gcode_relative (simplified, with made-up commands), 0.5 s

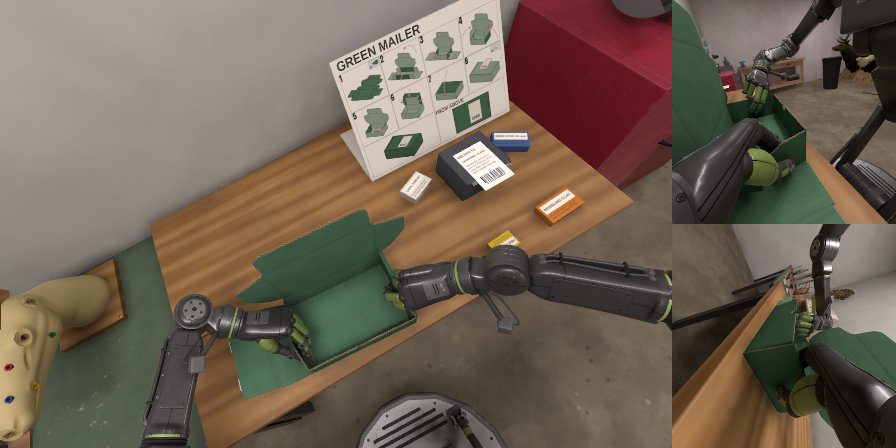R 437 -131 35, 57 22 -79, -8 97 21, 3, tips 16 42 121, 24 60 124, 7 61 125, -9 43 55, -22 42 51. L 411 112 30, -55 -19 -81, 6 96 -27, 0, tips 19 -44 124, 19 -57 126, 4 -51 125, -12 -46 121, -28 -50 109. Base. Camera 263 -31 729, 48 -6 -88, -42 -89 -17

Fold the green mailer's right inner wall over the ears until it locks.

T1 G91 G1 X0.6 Y0.3 Z-1.1 A-1.5 B0.1 C-0.8 S17.6
T1 M100 (thumb) -4.0 -35.8 13.9
T1 M100 (index) 1.9 21.1 4.9
T1 M100 (middle) 1.4 23.4 7.8
T1 M100 (ring) 0.2 -1.3 -0.2
T1 M100 (little) -0.1 -0.5 1.5
